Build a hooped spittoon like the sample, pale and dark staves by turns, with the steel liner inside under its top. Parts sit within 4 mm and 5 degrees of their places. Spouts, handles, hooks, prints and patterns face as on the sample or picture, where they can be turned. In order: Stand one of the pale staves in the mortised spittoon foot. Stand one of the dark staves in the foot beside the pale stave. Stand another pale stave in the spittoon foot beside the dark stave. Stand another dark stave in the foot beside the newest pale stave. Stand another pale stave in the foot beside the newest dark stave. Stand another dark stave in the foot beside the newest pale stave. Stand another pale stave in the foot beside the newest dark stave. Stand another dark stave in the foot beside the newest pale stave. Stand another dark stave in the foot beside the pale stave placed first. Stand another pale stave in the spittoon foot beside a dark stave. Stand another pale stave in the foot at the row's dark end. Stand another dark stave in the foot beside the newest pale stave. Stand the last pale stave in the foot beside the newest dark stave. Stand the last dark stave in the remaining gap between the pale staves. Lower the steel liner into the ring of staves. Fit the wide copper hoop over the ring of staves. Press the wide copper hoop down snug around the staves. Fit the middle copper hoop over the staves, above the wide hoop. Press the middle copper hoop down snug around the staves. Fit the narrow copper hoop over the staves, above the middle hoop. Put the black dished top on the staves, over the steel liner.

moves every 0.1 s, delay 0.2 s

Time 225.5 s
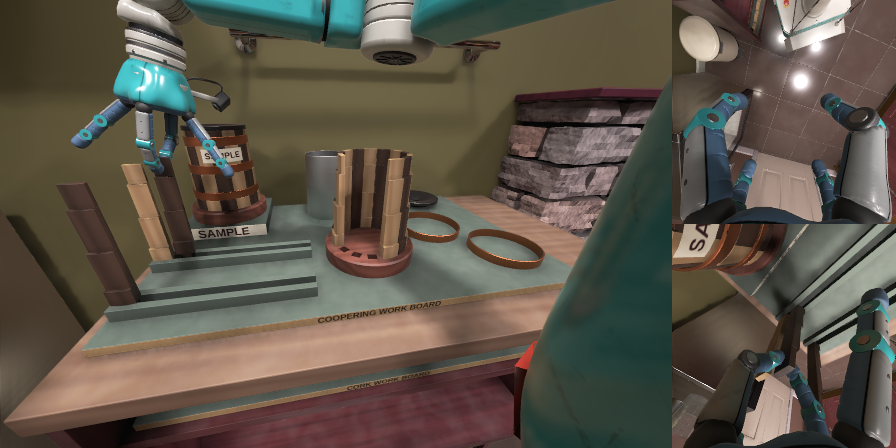C525 R437513337475597493517498401001t500492622i590500613m500507623r409500613e522469343 L396492203500600500596500471102t500558623i558500623m500442623r442500623e395447131 E454526

R537484493500505500500
R550490491499506500500i494500504r503500502
R560494489499507500500i494500503
R565496488499507500500
R566497487499507499500e561487502
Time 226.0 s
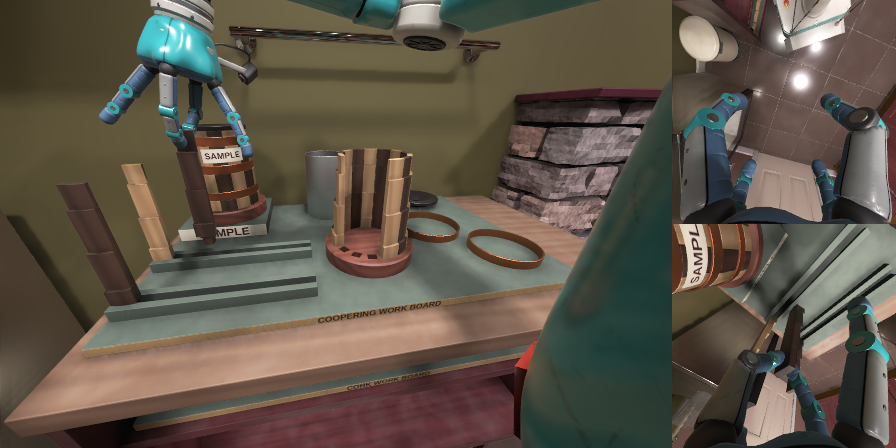C525 R456505333474596495509497400001t500492622i583500618m500507623r415500617e543464348 L396492203500600500596500471102t500558623i558500623m500442623r442500623e395447131 E454526

R566498488499508499500i496500502r501500501
R565499489499508500500
R563500492499506500500
R559502496499504499500
R548503502
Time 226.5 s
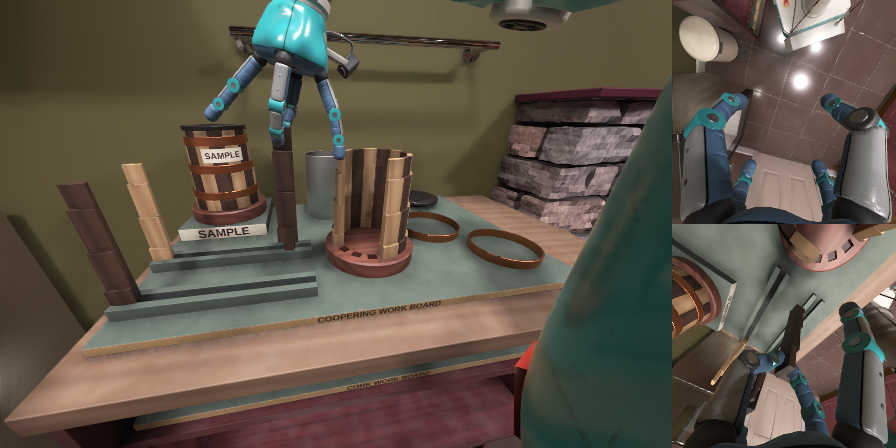C525 R491504327473596499494497400001t500492622i576500622m500507623r416500618e578457344 L396492203500600500596500471102t500558623i558500623m500442623r442500623e395447131 E454526

R538504507500499500500
R527504509500498500500
R520503508
R515502506500498499500
R511501504
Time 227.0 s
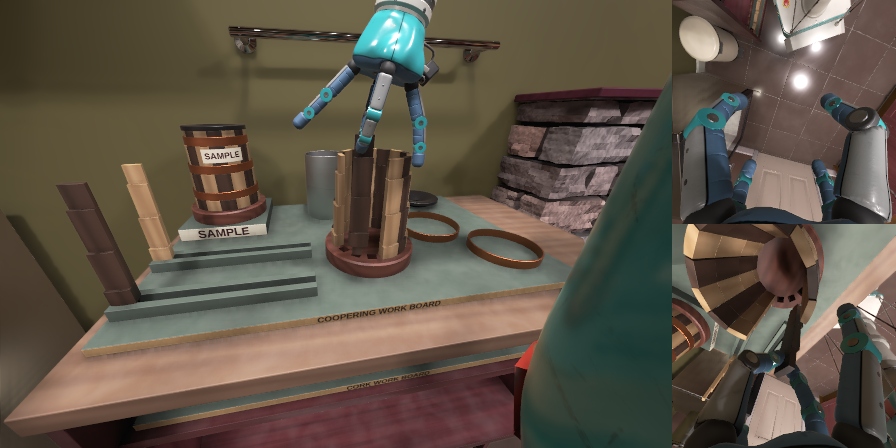C525 R512507329474597498494497400001t500492622i576500622m500507623r416500618e599450332 L396492203500600500596500471102t500558623i558500623m500442623r442500623e395447131 E454526

R506500502
hold
hold
R500498500
hold
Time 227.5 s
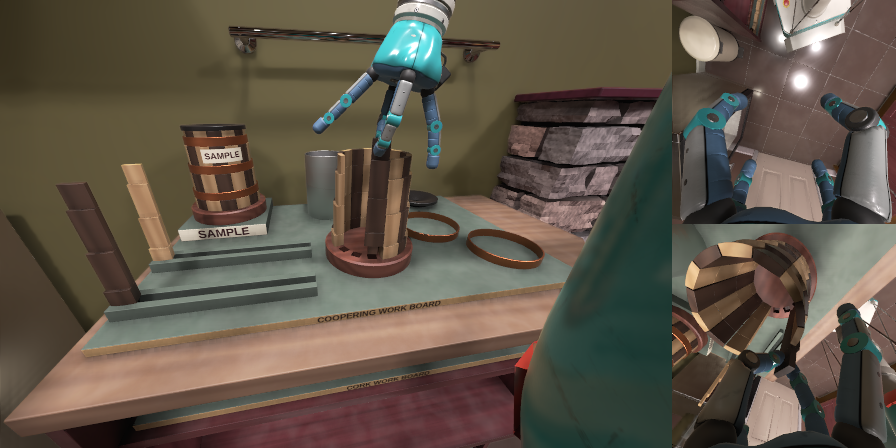C525 R516508330475597498495497400001t500492622i576500622m500507623r416500618e601448329 L396492203500600500596500471102t500558623i558500623m500442623r442500623e395447131 E454526

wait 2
R501502501
R501505503
R501505502
R500504500
R500504500
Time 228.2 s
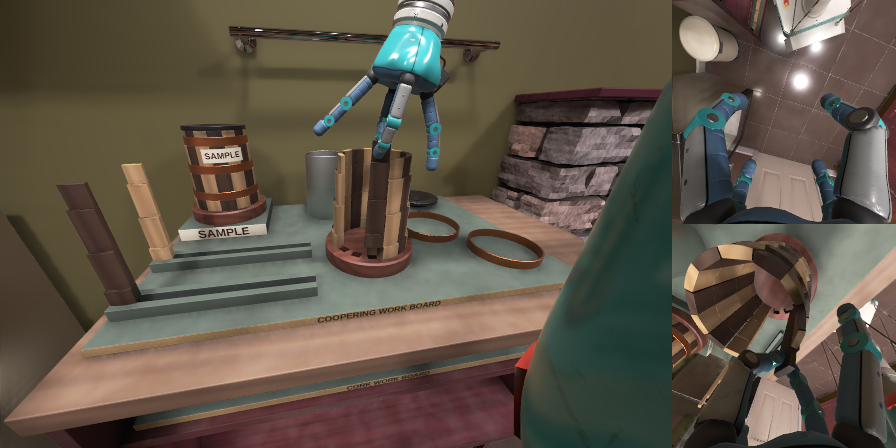C525 R516509331475597498495497400001t500492622i576500622m500507623r416500618e601449330 L396492203500600500596500471102t500558623i558500623m500442623r442500623e395447131 E454526

R501504500
R501505500
R501508499
R501508499
hold
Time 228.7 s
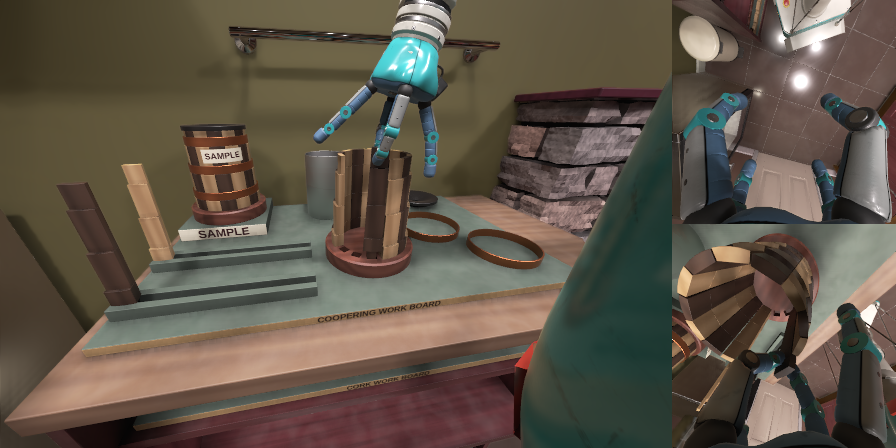C525 R516511331474597498495497400001t500492622i576500622m500507622r416500618e601449330 L396492203500600500596500471102t500558623i558500623m500442623r442500623e395447131 E454526

hold
R501501500
R501496499
R498493498
R496491496
hold
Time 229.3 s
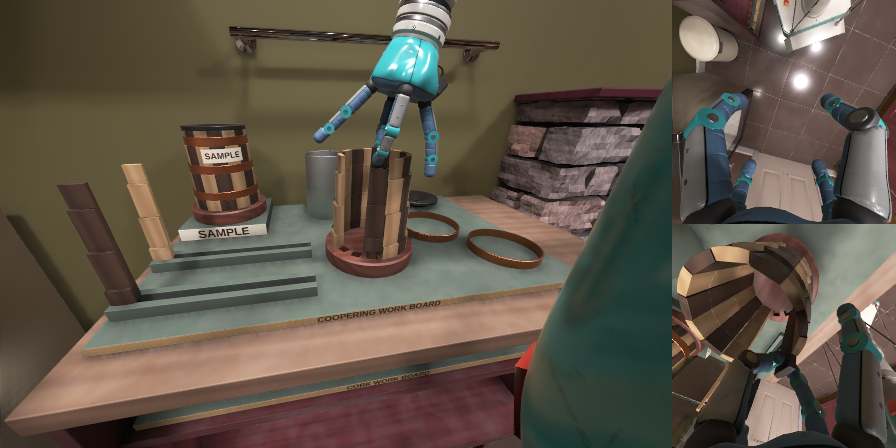C525 R516510331475597498495497400001t500492622i576500622m500507622r416500618e601449330 L396492203500600500596500471102t500558623i558500623m500442623r442500623e395447131 E454526

hold
hold
hold
hold
hold
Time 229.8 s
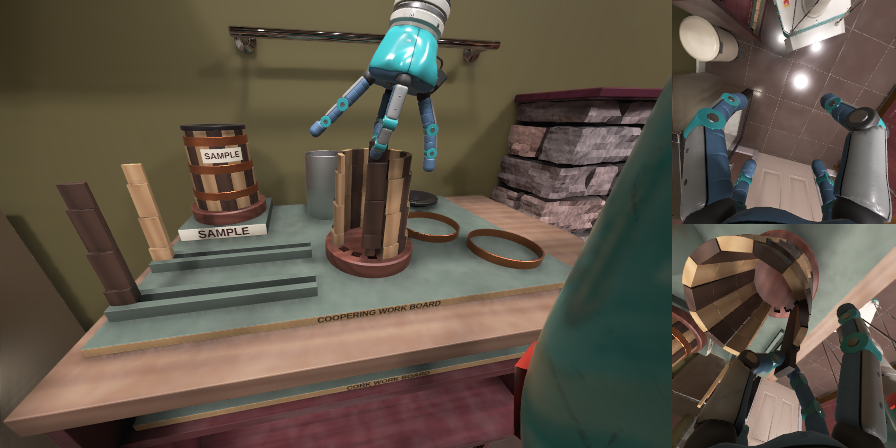C525 R515509330475597498495497400001t500492622i576500622m500507622r416500618e600449331 L396492203500600500596500471102t500558623i558500623m500442623r442500623e395447131 E454526

hold
R502500501
R503501503500500499500
R503502502
R502503501
R501503500
R500503499
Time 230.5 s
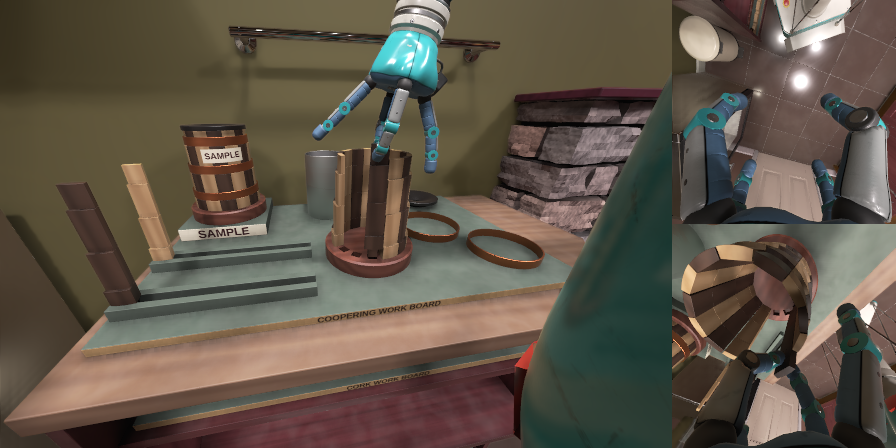C525 R516510331476597498495497400001t500492622i576500622m500507622r416500618e601449330 L396492203500600500596500471102t500558623i558500623m500442623r442500623e395447131 E454526

R500505499
R500507499
R501506499
hold
hold
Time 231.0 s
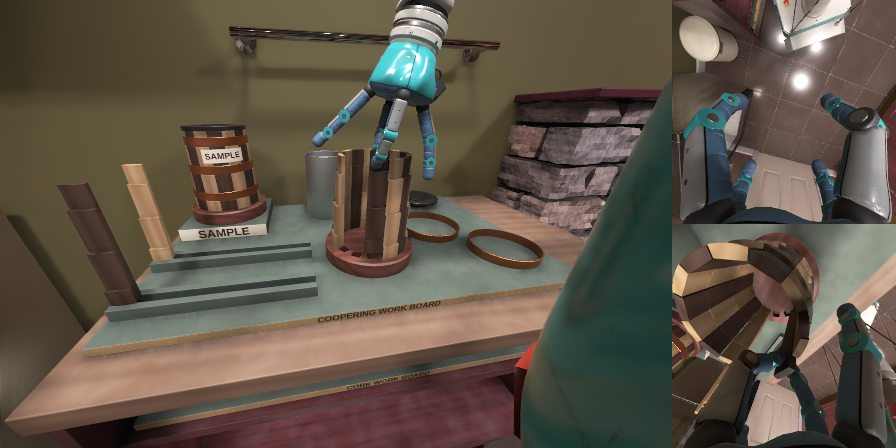C525 R516512331475597499495497400001t500492622i576500622m500507622r416500618e600450331 L396492203500600500596500471102t500558623i558500623m500442623r442500623e395447131 E454526

R501507500
R501511499
R501514499
R501517499
R502519499
R502518499
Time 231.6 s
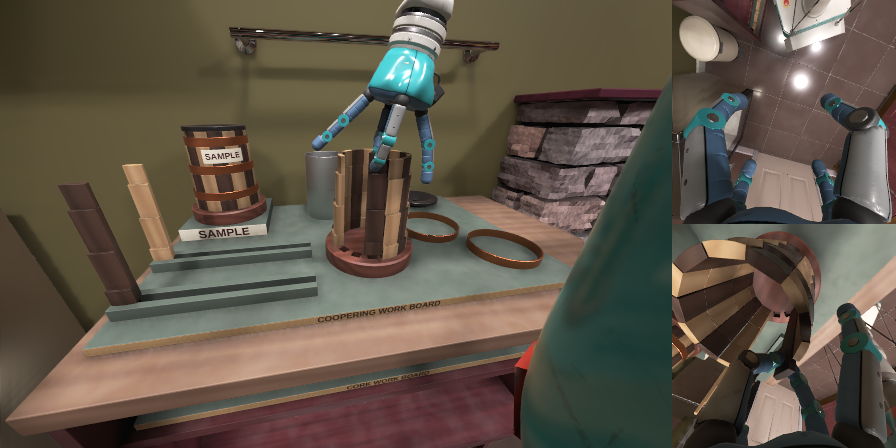C525 R515514331474597499495498400001t500493621i576500622m500507622r416500619e600451332 L396492203500600500596500471102t500558623i558500623m500442623r442500623e395447131 E454526

R502515499
hold
hold
hold
R503505499t500510494m500483490
R504499499t500499500m500499500
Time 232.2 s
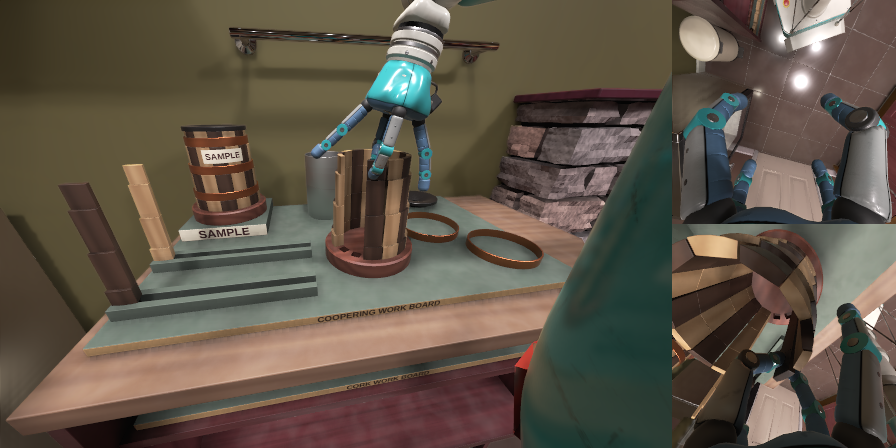C525 R515516332474597499495498400001t500493621i576500622m500507621r416500619e600451332 L396492203500600500596500471102t500558623i558500623m500442623r442500623e395447132 E454526

R503499500t500499500m500501500
R501499499t500498500m500502500
R501494499t500497499m500503499
R500486500t500495500i506500497m500506500r496500498
R497476500t500494501i512500493m500507501r495500496
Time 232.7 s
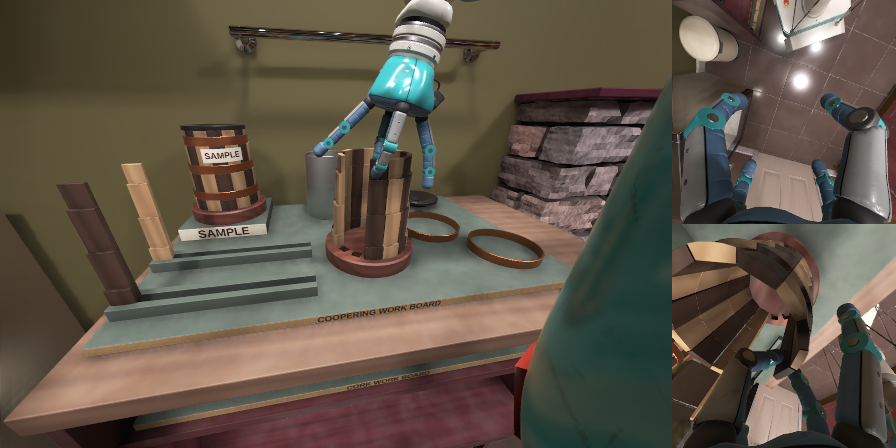C525 R516515331476597498495497400007t500489622i576500622m500510622r416500619e600451331 L396492203500600500596500471102t500558623i558500623m500442623r442500623e395447131 E454526

R493471499i514500491r494500496
R484472499501499500500i511500493r492500494
R474479500i509500494r492500493
R459487501500497500500i506500495e457515529
R448495502500496500500i504500496r496500496e444518531
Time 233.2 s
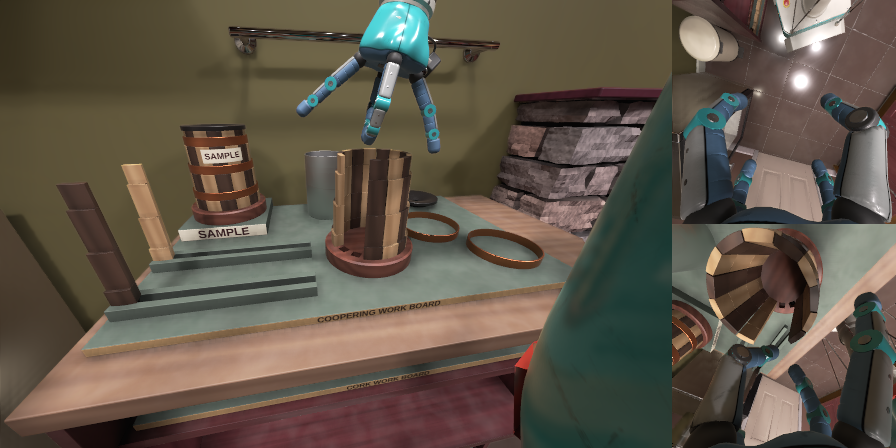C525 R509502331476597499496498400020t500483623i592500612m500517623r408500612e594452336 L396492203500600500596500471102t500558623i558500623m500442623r442500623e395447131 E454526

R441501503501496501500i502500498e437517526
R437504503501496501500e433517520
R437505502501495501500
R437506502501495501500
R437507502501495500500i503500497
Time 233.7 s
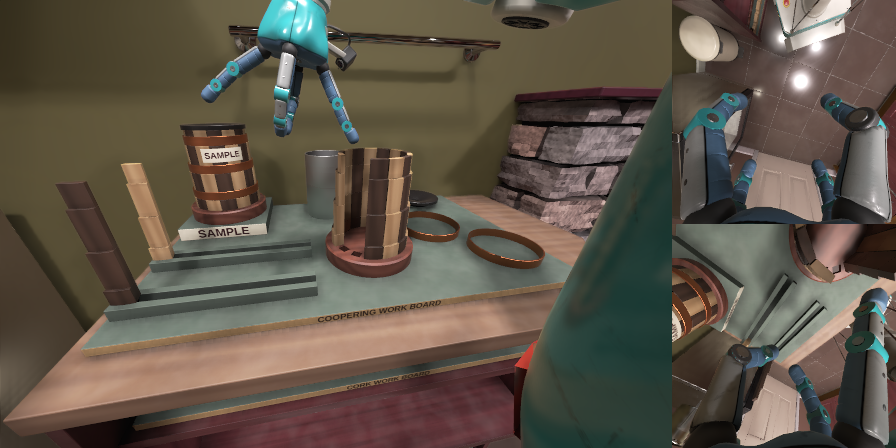C525 R478502333475597497504498400020t500483623i593500611m500517623r404500609e560461348 L396492203500600500596500471102t500558623i558500623m500442623r442500623e395447131 E454526

R437506501501495501500
R439506501501496501500
R443507501502496501500
R452505501501496501500
R462504501501497501500
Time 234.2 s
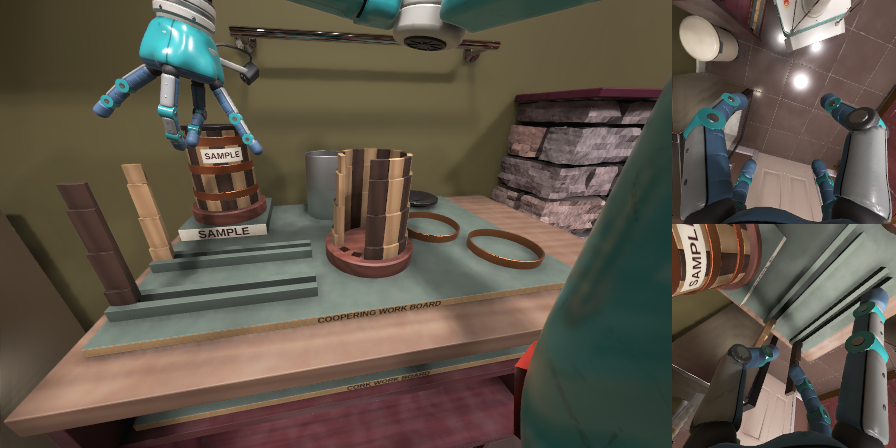C525 R444507335476597496513499401020t500483623i593500611m500517623r404500608e528466345 L396492203500600500596500471102t500558623i558500623m500442623r442500623e395447131 E454526

R473503500501498501500
R480502500
R485502501500499501500
R489501500
hold
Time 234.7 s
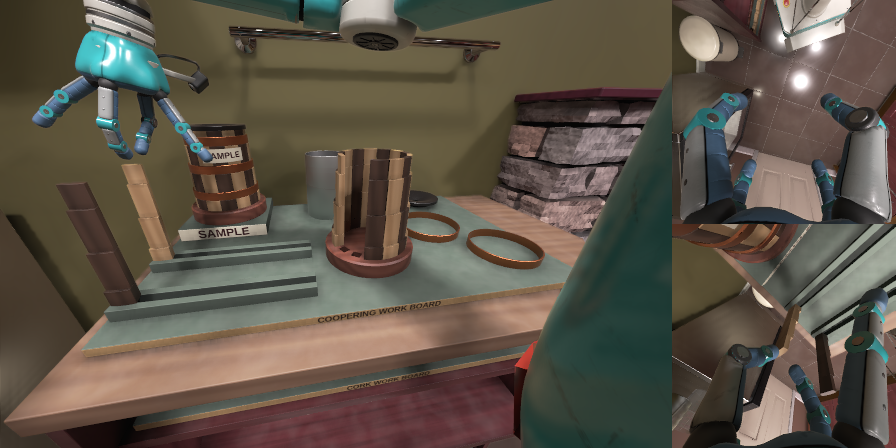C525 R429509335475597495517500401020t500483623i593500611m500517623r404500608e514467338 L396492203500600500596500471102t500558623i558500623m500442623r442500623e395447131 E454526

R499499500
hold
hold
R501502499
R501505499
R501510499499501500500
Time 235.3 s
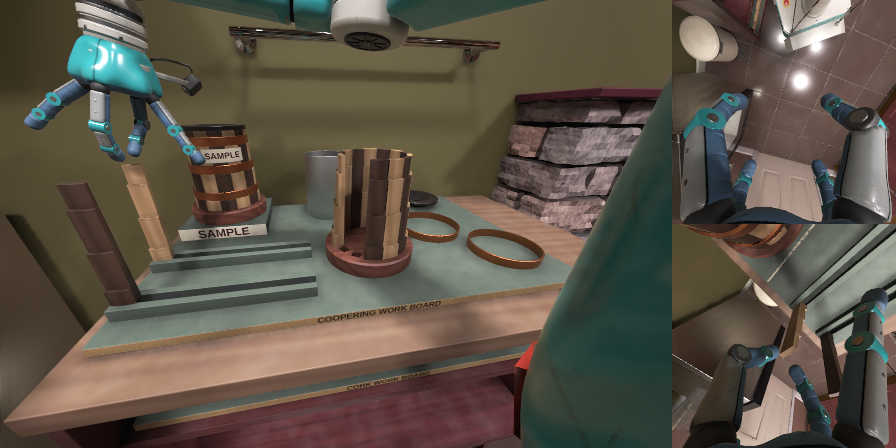C525 R428510335475597495517500401020t500483623i593500611m500517623r404500608e512467337 L396492203500600500596500471102t500558623i558500623m500442623r442500623e395447131 E454526

R501513499t500503500m500496500
R501511499499500500500t500504500m500495500
R501507499499500500500t500504500m500495500
R501503499t500504500m500495500
Rt500504500m500495500
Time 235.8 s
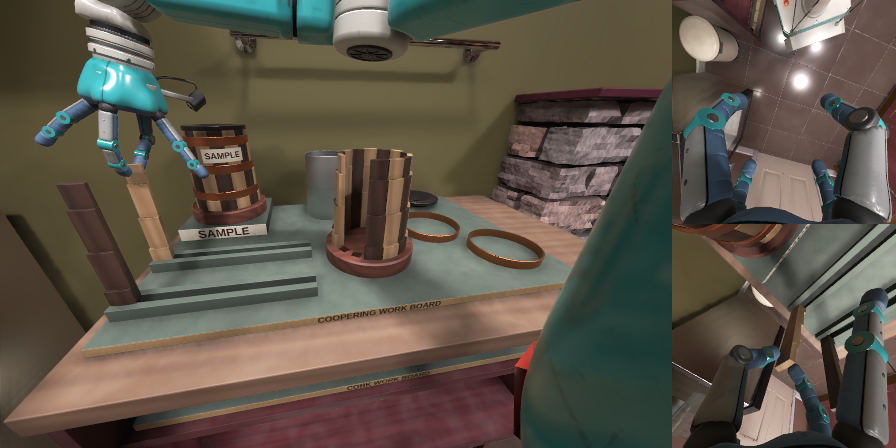C525 R428515335475597494516498401014t500486623i593500611m500514623r404500608e513471337 L396492203500600500596500471102t500558623i558500623m500442623r442500623e395447131 E454526

Rt500504501m500495500
Rt500504501m500494500
Rt500503498m500494497
R501498500t500512492i501500499m500482488r501500501
R501493500t500519485i499500501m500472476r503500503
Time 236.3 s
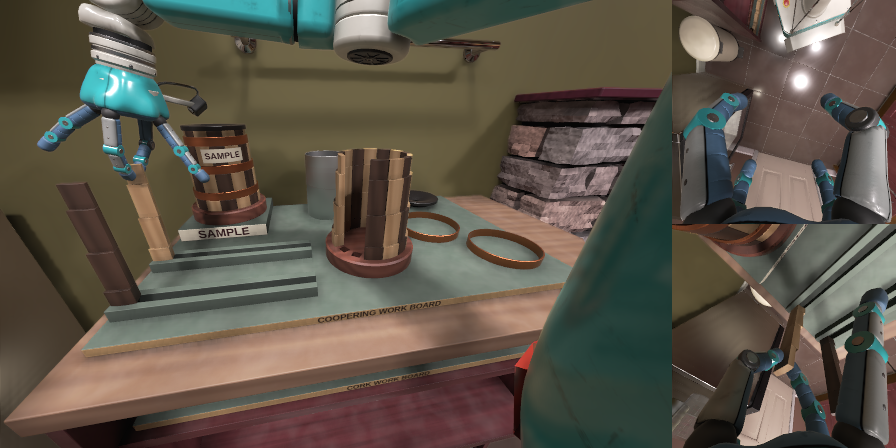C525 R428516335475597494516498401005t500490624i593500611m500509625r404500608e513471337 L396492203500600500596500471102t500558623i558500623m500442623r442500623e395447131 E454526

R502485499t500521484i496500503m500470474r505500504
R506479499500501500500t500521484i495500504m500470475r505500504
R512477499500503500500t500521485i495500503m500471476r505500504
R524480499500506500500i495500503r505500504
R537485498500509500500i496500503r506500504
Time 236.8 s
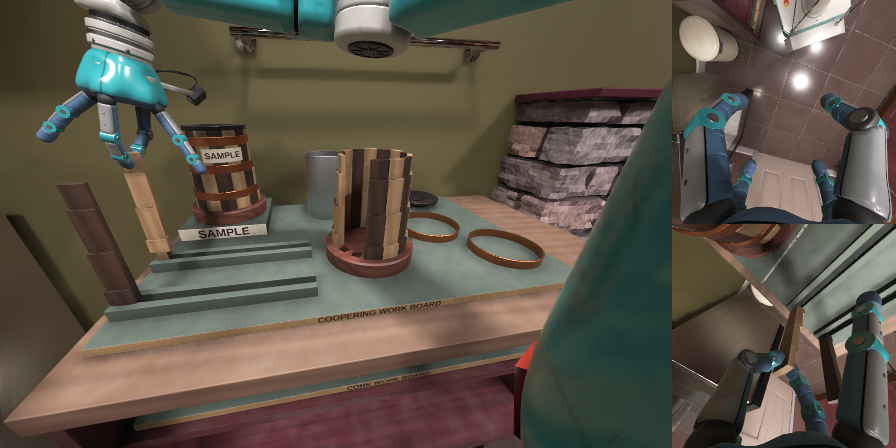C525 R429510335475597494515498401001t500492622i589500615m500507622r409500612e515467339 L396492203500600500596500471102t500558623i558500623m500442623r442500623e395447131 E454526

R551491497499512500500i494500503r506500504
R560495497499514500500i495500503r506500504
R565498497499515499500i498500501r506500503
R566499496499515499500i497500501r506500503
R566499496499516499500r506500503
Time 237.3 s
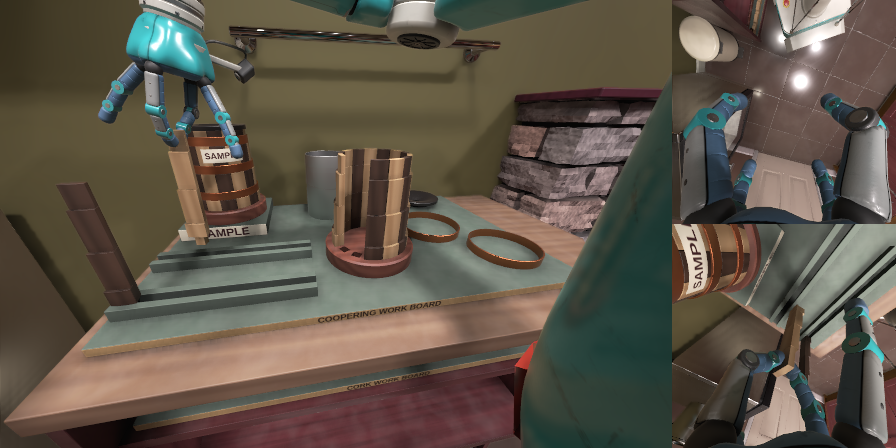C525 R454505334474597499494498400001t500492622i581500620m500507622r417500618e541464348 L396492203500600500596500471102t500558623i558500623m500442623r442500623e395447131 E454526

R567499496499516499500
R565499496499515500500i497500501r503500502
R561501497499514500500
R552502499499511499500
R541502500499508499500
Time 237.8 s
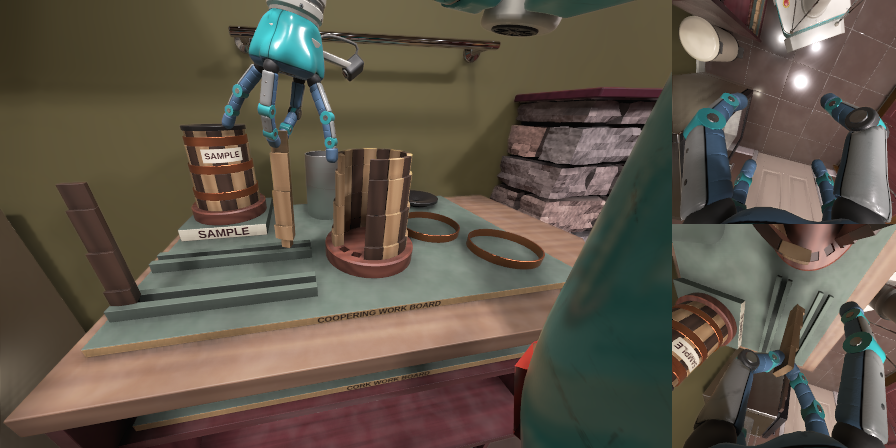C525 R489505332474597506466497406001t500492622i577500621m500507622r423500622e575459346 L396492203500600500596500471102t500558623i558500623m500442623r442500623e395447131 E454526

R530502501500506499500
R523502502500505500500
R516502501500503500500
R512501500499502499500
R506500500
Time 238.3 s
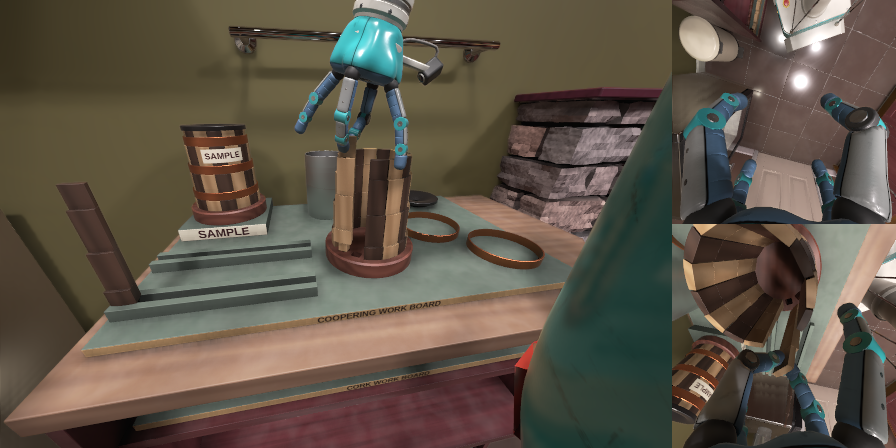C525 R507507332476597509453496412001t500492622i576500621m500507622r424500622e592453337 L396492203500600500596500471102t500558623i558500623m500442623r442500623e395447131 E454526

R502499500500500500500
hold
hold
hold
hold
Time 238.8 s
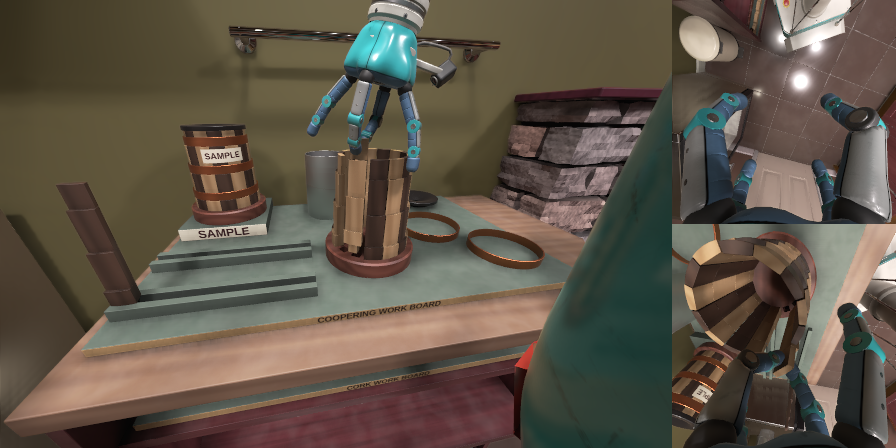C525 R510508332476597509452496412001t500492622i576500621m500507622r424500622e593453336 L396492203500600500596500471102t500558623i558500623m500442623r442500623e395447131 E454526

hold
R503501501501500500500
R504504502
R503504501
R501503500
R501503500
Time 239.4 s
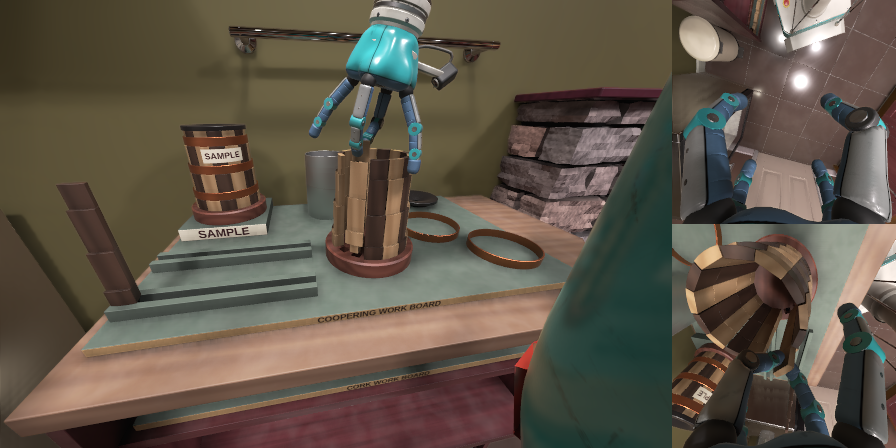C525 R510509333477597509452497412001t500492622i576500621m500507622r424500622e594453336 L396492203500600500596500471102t500558623i558500623m500442623r442500623e395447131 E454526

R501504499
R501506499
R500507499
hold
hold
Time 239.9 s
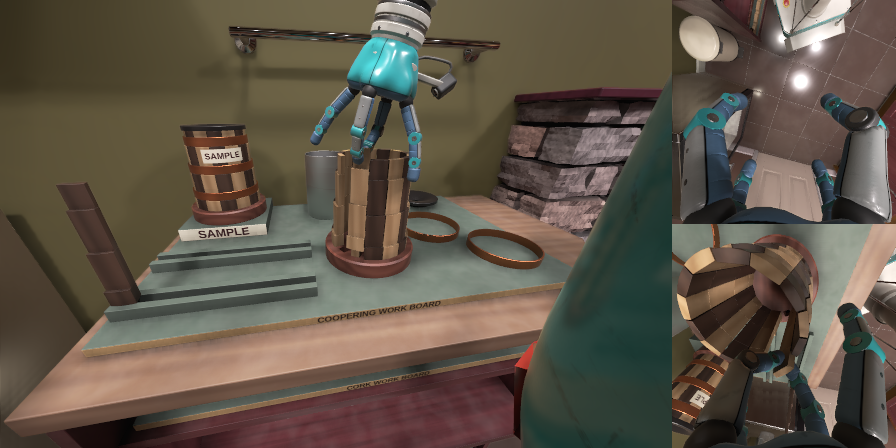C525 R511511333476597510453497412001t500492622i576500621m500507622r424500622e594453336 L396492203500600500596500471102t500558623i558500623m500442623r442500623e395447131 E454526

R501504500
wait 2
R501507500
R501510500
R501514500
R501517499
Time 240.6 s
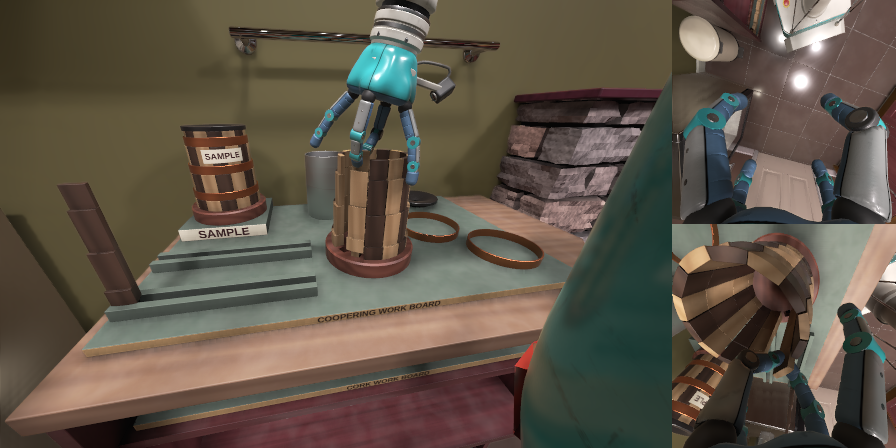C525 R510512333476596510453497412001t500492622i576500621m500507622r424500622e594454336 L396492203500600500596500471102t500558623i558500623m500442623r442500623e395447131 E454526

R501518499
R501517499
R501514500
R502512499
hold
